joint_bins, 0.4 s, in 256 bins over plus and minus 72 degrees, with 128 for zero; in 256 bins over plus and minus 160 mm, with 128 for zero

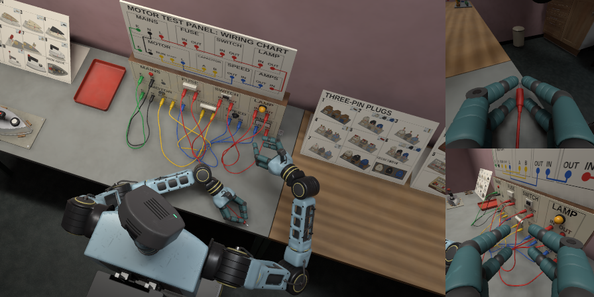R joints 10 43 11 120 94 -66 57, 499 -207 271, 55 79 -29, 82 -57 0, 23, tips 18 -20 131, 19 19 131, -19 19 131, -19 -19 131. L joints 28 1 -57 81 83 -65 20, 304 -213 28, -39 -82 -42, -90 43 0, 3, tips 19 10 131, 19 -9 131, -19 -13 132, -19 13 132. Torso joints 662. Base. Camera -128 -243 1682, 38 10 -92, 31 -95 2

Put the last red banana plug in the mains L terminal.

128 128 128 128 128 128 128 52 128 128 128 128 128 128 128 128 128 128 128 128 129 129 129 131 128 127 131 7 128 128 128 128 128 128 128 130 128 128 126 127 128 128 128 128
